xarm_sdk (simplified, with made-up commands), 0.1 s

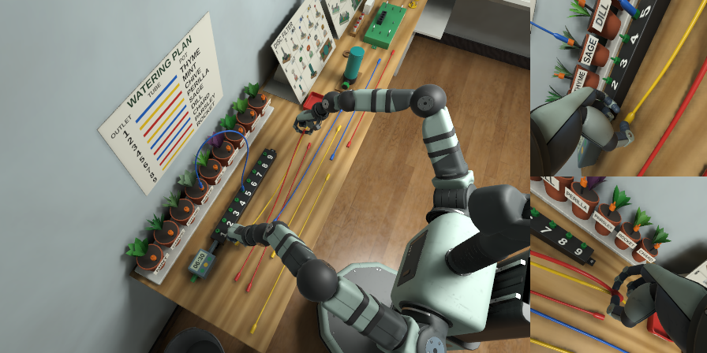R 596 -339 116, -13 19 -97, 97 -19 -16, 1, tips 13 29 90, 20 46 92, 6 38 53, -8 35 47. L 631 120 19, 4 21 -98, -99 16 -1, 10, tips 14 -23 91, 15 -55 92, 5 -37 63, -8 -34 56. Base. Camera 371 397 1151, 23 -42 -88, -89 -46 -1
right.set_servo_cartesian([595.8, -339.0, 115.6, -170.4, -9.0, 77.2])
right.set_gripper_position(8)
right.move_thumb(12.9, 28.8, 89.8)
right.move_index(20.4, 46.4, 92.0)
right.move_middle(5.7, 37.9, 52.5)
right.move_ring(-8.3, 35.3, 47.3)
left.set_servo_cartesian([631.3, 119.8, 19.2, -179.5, 12.4, -99.1])
left.set_gripper_position(109)
left.move_thumb(14.3, -23.1, 90.6)
left.move_index(14.7, -55.4, 91.7)
left.move_middle(5.2, -36.5, 62.6)
left.move_ring(-8.2, -33.8, 55.9)
base.move(0.0, 0.0, 0.0)

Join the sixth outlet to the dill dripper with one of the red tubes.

right.set_servo_cartesian([595.9, -339.4, 115.5, -170.4, -9.1, 77.2])
right.set_gripper_position(0)
right.move_thumb(15.8, 37.9, 85.9)
right.move_index(17.6, 37.6, 86.7)
right.move_middle(5.8, 38.0, 52.5)
right.move_ring(-8.3, 35.4, 47.2)
left.set_servo_cartesian([631.5, 120.6, 9.4, -179.3, 11.3, -99.1])
left.set_gripper_position(111)
left.move_thumb(14.4, -22.8, 90.7)
left.move_index(14.7, -55.5, 91.7)
left.move_middle(5.2, -36.6, 62.8)
left.move_ring(-8.2, -33.8, 56.0)
base.move(0.1, 0.1, 0.0)
